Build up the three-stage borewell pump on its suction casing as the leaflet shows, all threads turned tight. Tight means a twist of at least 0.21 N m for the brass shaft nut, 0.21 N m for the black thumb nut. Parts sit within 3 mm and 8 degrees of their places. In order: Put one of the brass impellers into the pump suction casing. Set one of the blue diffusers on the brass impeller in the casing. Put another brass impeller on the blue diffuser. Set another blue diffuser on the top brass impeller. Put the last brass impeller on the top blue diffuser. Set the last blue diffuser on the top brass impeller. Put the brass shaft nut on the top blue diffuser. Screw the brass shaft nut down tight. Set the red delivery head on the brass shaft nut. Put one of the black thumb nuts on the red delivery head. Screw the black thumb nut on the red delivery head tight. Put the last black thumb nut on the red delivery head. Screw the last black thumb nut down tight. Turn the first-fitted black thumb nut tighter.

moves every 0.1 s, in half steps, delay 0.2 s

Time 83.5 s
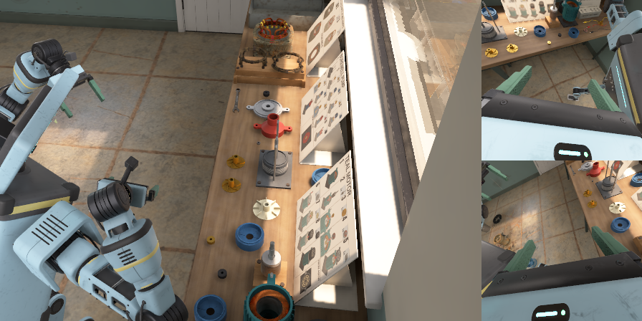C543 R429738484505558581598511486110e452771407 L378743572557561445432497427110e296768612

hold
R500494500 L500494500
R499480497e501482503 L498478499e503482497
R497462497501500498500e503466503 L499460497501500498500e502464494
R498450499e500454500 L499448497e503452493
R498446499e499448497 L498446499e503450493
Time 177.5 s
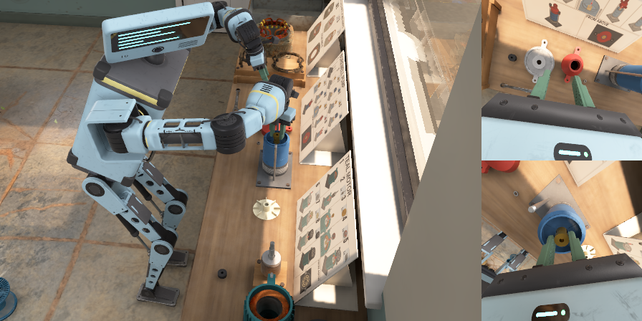C543 R532796601500600499580499440026e490738538 L524784673534594499497500400043e475750743

R500500500499620502500
R500500500499618502500
R500500500500618500500
R500500500498620499500e498482506
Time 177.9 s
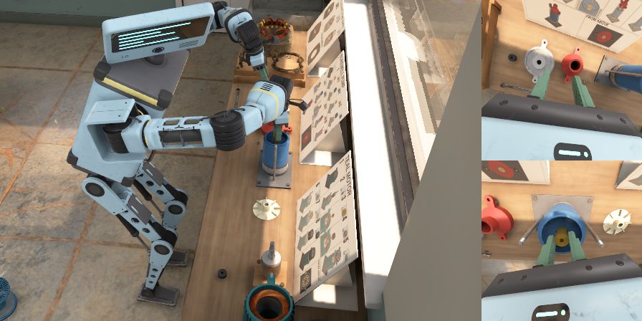C543 R532796601500600499504499400026e489736538 L524784673534594499497500400043e475750743

R500500500497620501500
R500500500499620502500
R500500500499620502500
R500500500497618501500
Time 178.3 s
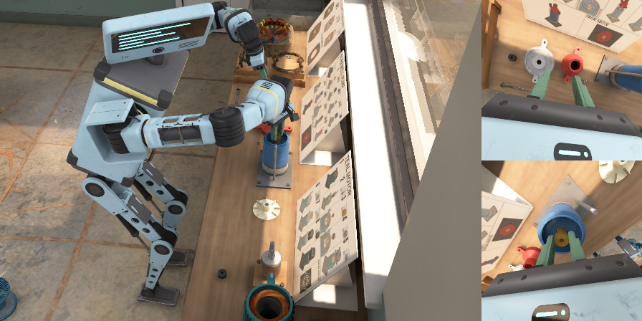C543 R532796601500600499425500434026e489733538 L523784673534594499497500400043e475751743

R500500500497610501500
R500500500499570502500
R500500500500526500500
hold
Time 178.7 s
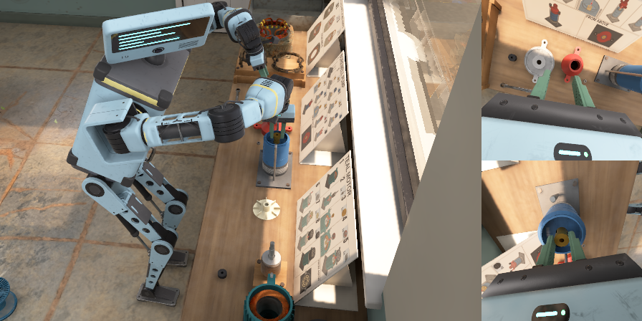C543 R532796601500600499401501514026e488730539 L523784673534594499497500400043e475751743

hold
R500500500500450500510e500500500
R500500500500400500508
R500500500500382500500
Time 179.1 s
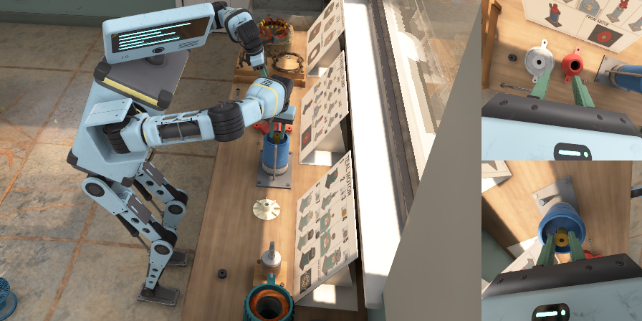C543 R532796601500600499403501526026e488730539 L524784673534594499497500400043e475751743

R500500500500382500500
R500500500502380501500
R500500500502380501500
R500500500501382498500
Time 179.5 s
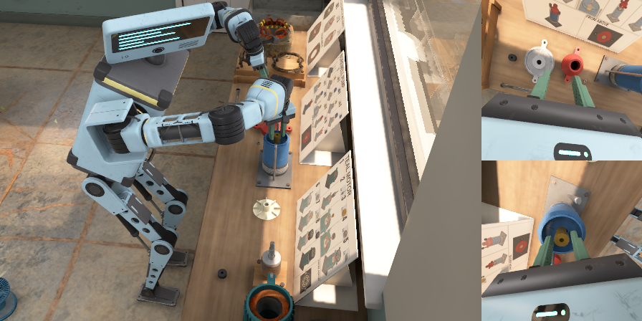C543 R532796601500600499415499448034e489732539 L524784673534594499497500400043e475751743

R500500500501382498500
R500500500500380500500
R500502500500380500500e501510498
R500502500500380500500
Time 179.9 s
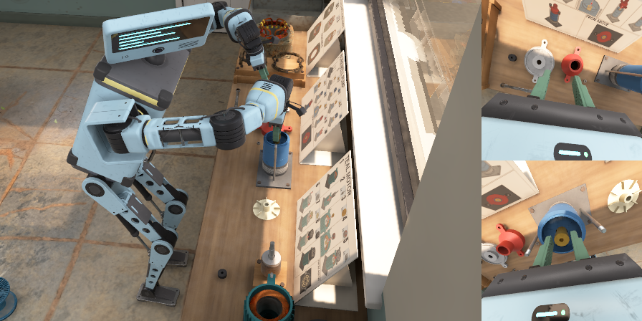C543 R532796601500600499487499401034e489736538 L524784673534594499497500400043e475751743

R500500500502382501500
R500500500502382501500
R501500498501380498500
R500500500501380498500
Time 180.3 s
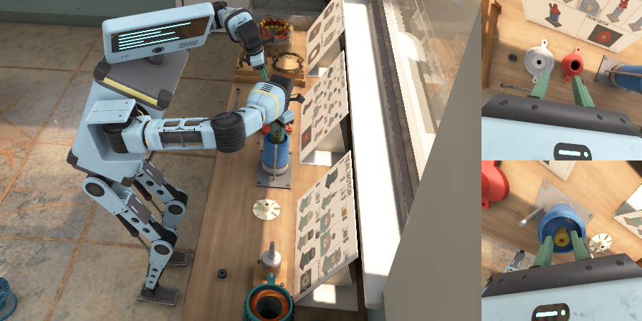C543 R532796601500600499569499428034e490738538 L524784673534594499497500400043e475750743

R499500502500382500500e500504500
R500500500500382500500
R500500500500380500500
R500500500502380501500
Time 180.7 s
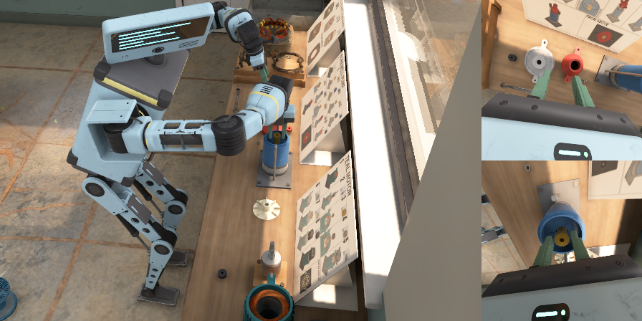C543 R532796601500600499600500508034e490740537 L524784673534594499497500400043e475750743

R500500500502380501500
R500500500500382500500
R500500500500382500500
R500500500500380500500e500502500
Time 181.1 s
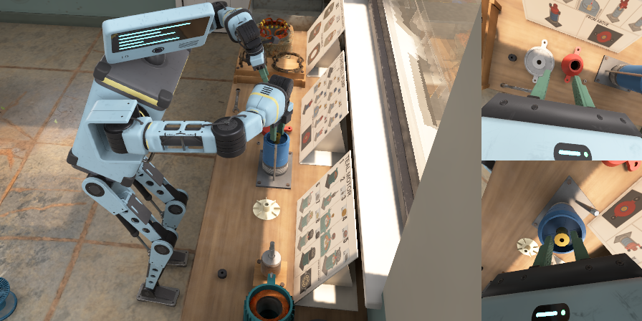C543 R532796601500600499556501583034e490742537 L524784673534594499497500400043e475750743

R500500500500380500500
R500500500501380498500
R500500500502388501500
R500500500500430500500
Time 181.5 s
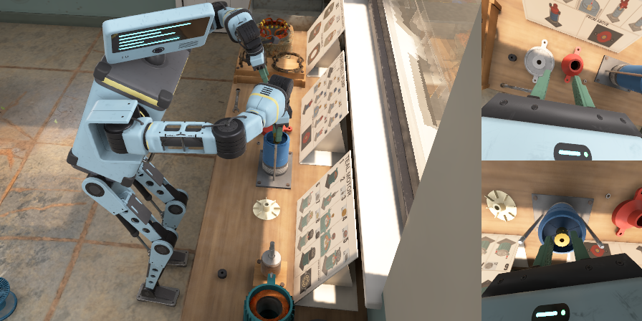C543 R532796601500600499471501596034e490743537 L524784673534594499497500400043e475751743

hold
hold
hold
R502500501500550500466
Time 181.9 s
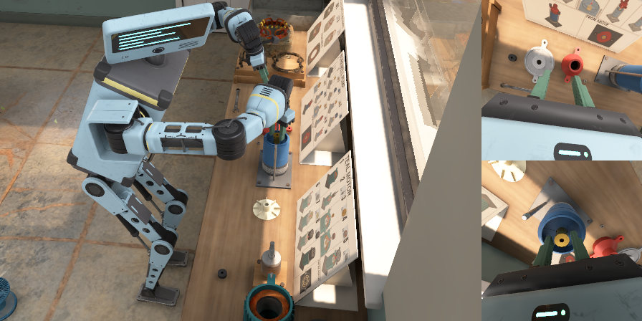C543 R532796601500600499426501567034e490744537 L524784673534594499497500400043e475751743

R502500501500598500500e499490502
R500500500500618500500
R500500500500620500500
R500500500499620502500
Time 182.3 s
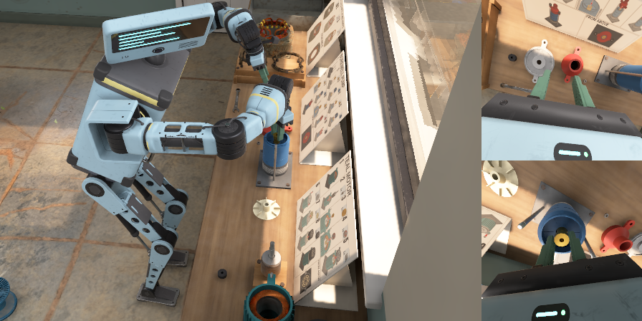C543 R532796601500600499454501589027e490743537 L524784673534594499497500400043e475750743

R500500500499618502500
R500500500500618500500
R500500500498620499500
R500500500497620501500e497486501
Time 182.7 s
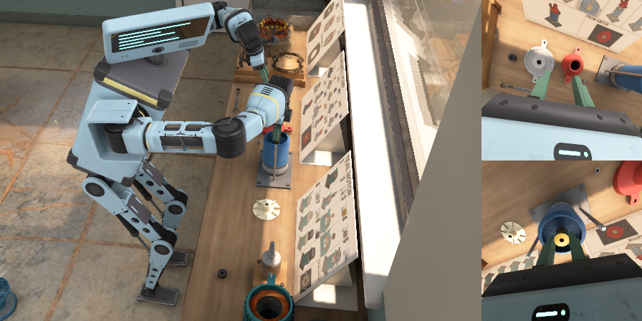C543 R532796601500600499540501592027e490743537 L524784673534594499497500400043e475750743

R500500500499620502500
R500500500499620502500
R500500500499618502500
R500500500499618502500
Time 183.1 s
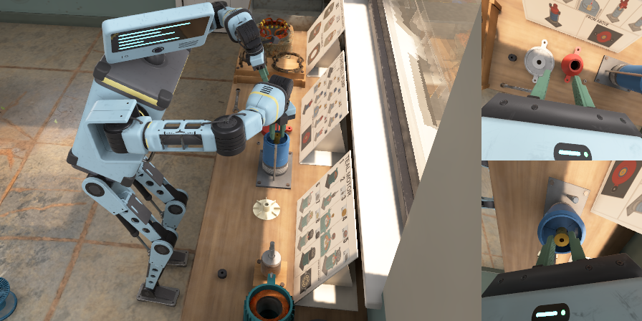C543 R532796601500600499597500526027e490740537 L523784673534594499497500400043e475750743

R500500500499620502500
R500500500499620502500e498486504
R500500500500620500500
R500500500500620500500
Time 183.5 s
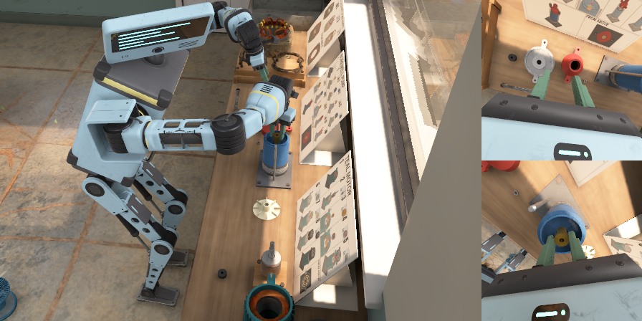C543 R532796601500600499581499441027e490739537 L523784673534594499497500400043e475750743

R500500500499618502500
R500500500499618502500
R500500500497620501500
R500500500497620501500e497478507
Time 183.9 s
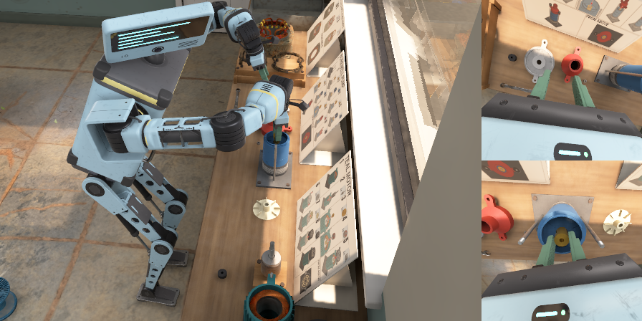C543 R532796601500600499505499400027e489737538 L524784673534594499497500400043e475750743

R500500500497618501500
R500500500497618501500
R500500500497620501500
R500500500499620502500
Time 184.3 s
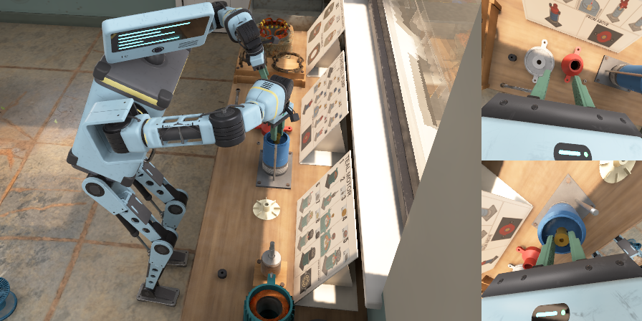C543 R532796601500600499426500433027e489733538 L523784673534594499497500400043e475750743

R500500500499612502500
R500500500499570502500
hold
R500500500500504500500
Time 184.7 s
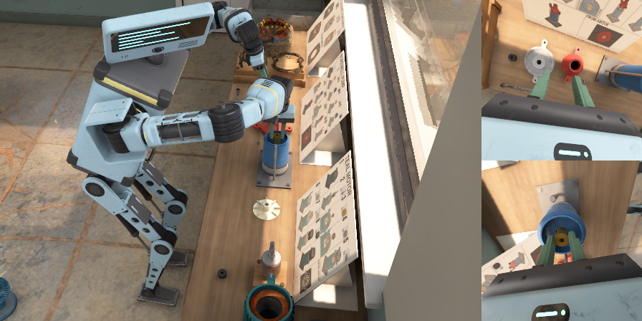C543 R532796601500600499401500514027e488730539 L523784673534594499497500400043e475750743

hold
hold
R500500500500450500510
R500500500500400500507
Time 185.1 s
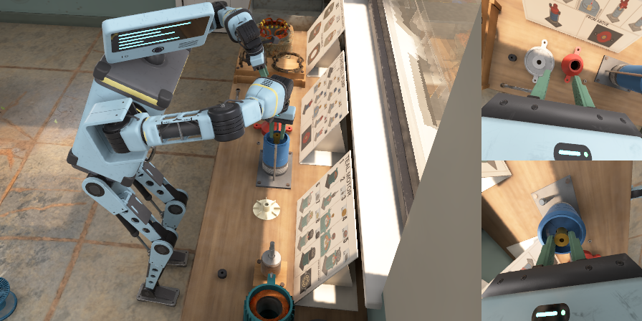C543 R532796601500600499403500525027e488730540 L524784673534594499497500400043e475750743

R501500498500382500500
R500500500502380501500
R500500500502380501500
R500502500501380498500
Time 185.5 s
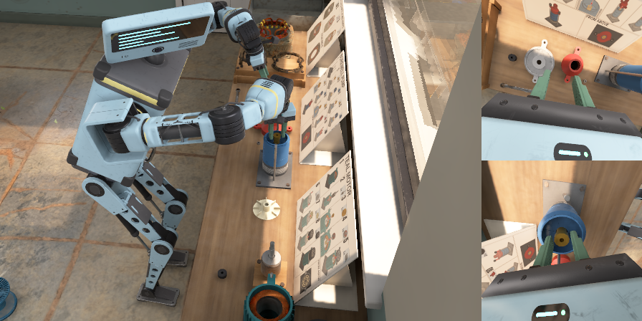C543 R532796601500600499405500468034e489732539 L524784673534594499497500400043e475750743

R500500500501380498500
R500500500500382500500e501508498
R500500500500382500500
R500500500500380500500
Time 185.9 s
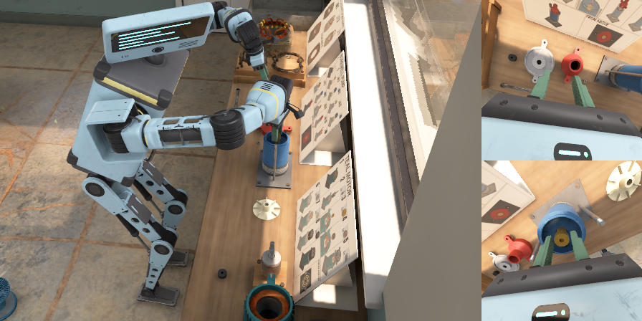C543 R532796601500600499467499406034e489736538 L524784673534594499497500400043e475750743

R500500500502380501500
R500500500502380501500
R500500500501380498500
R500500500501380498500
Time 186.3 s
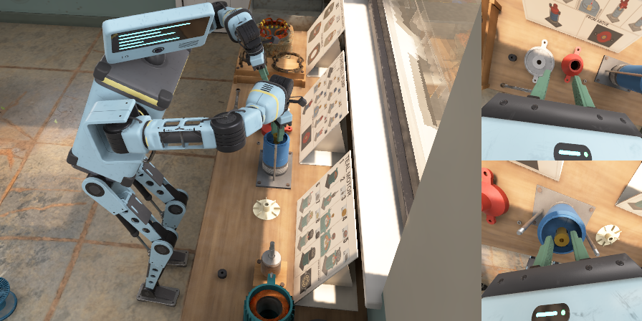C543 R532796601500600499552499415034e490738538 L524784673534594499497500400043e475750743

R500500500500380500500e500502500
R500502500500380500500
R500500500502382501500
R500500500502382501500
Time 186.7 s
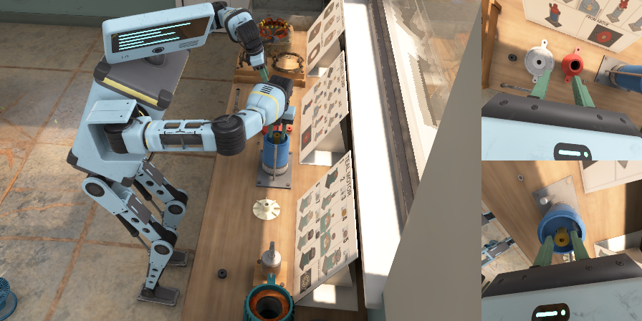C543 R532796601500600499599500488034e490740537 L524784673534594499497500400043e475751743

R500500500500382500500
R500500500500384500500
R500500500500386500500
R500500500501386498500
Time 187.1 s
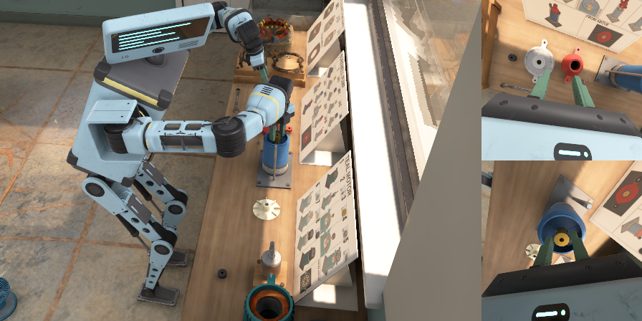C543 R532796601500600499572501569034e490742537 L524784673534594499497500400043e475751743

R500500500500386500500
R500500500500388500500e500502500
R500500500502420501500
R500500500500466500500
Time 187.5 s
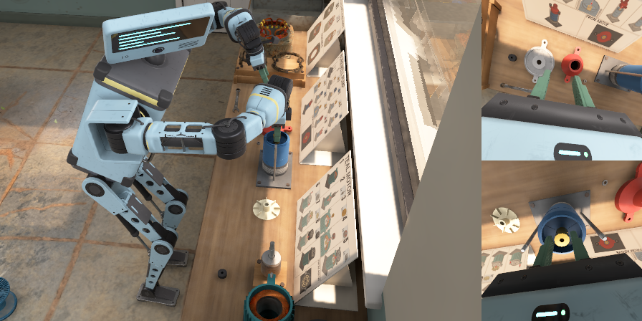C543 R532796601500600499495501600034e490744537 L524784673534594499497500400043e475751743

hold
R499500502500500500500
R500500500500500500466
hold
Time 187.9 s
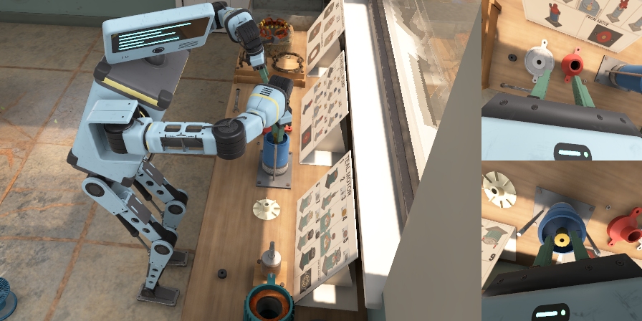C543 R532796601500600499460501592034e490744537 L524784673534594499497500400043e475751743

hold
hold
R500500500500502500500
R500500500500532500500
R500500500500572500500
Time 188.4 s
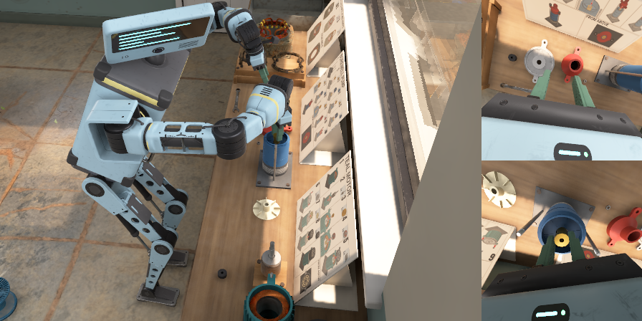C543 R532796601500600499460501592026e490744537 L524784673534594499497500400043e475751743

R500500500500594500500
R500500500500600500500e498488499
R500500500500602500500
R500500500500604500500
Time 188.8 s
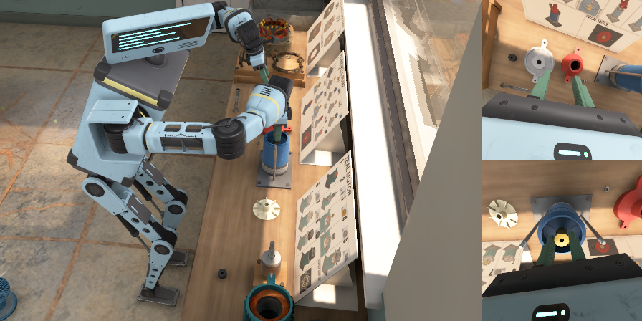C543 R532796601500600499503501600026e490744537 L524784673534594499497500400043e475751743

R500500500499604502500
R500500500499602502500
R500500500499602502500
R500500500499602502500
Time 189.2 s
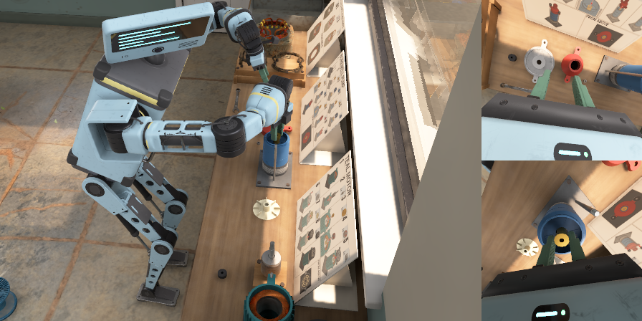C543 R532796601500600499572500569026e490742537 L524784673534594499497500400043e475750743

R500500500499602502500
R500500500499604502500
R500500500499604502500e498484504
R500500500499602502500
